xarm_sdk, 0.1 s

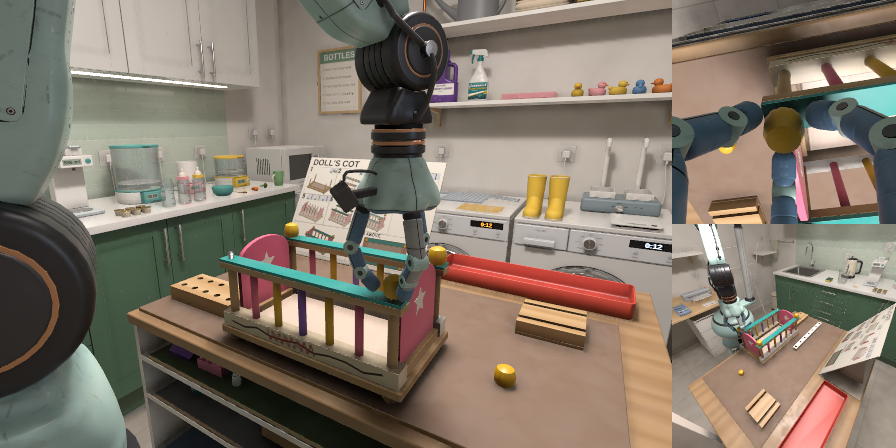R 312 -147 174, 0 0 -100, 65 76 0, 34, tips 0 -25 146, 22 12 147, -22 12 146. Base. Camera -90 -329 354, 81 54 -24, 55 -84 -1
arm.set_servo_cartesian([311.7, -147.2, 174.0, -179.8, 0.2, 139.5])
arm.set_gripper_position(202)
arm.move_thumb(0.0, -24.8, 146.4)
arm.move_index(21.7, 12.3, 146.7)
arm.move_middle(-21.6, 12.4, 146.1)
base.move(0.0, 0.0, 0.0)

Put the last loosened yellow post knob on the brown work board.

arm.set_servo_cartesian([311.9, -147.3, 173.9, -179.8, 0.2, 111.5])
arm.set_gripper_position(150)
arm.move_thumb(0.0, -19.8, 146.4)
arm.move_index(17.5, 10.5, 145.9)
arm.move_middle(-18.6, 10.4, 147.1)
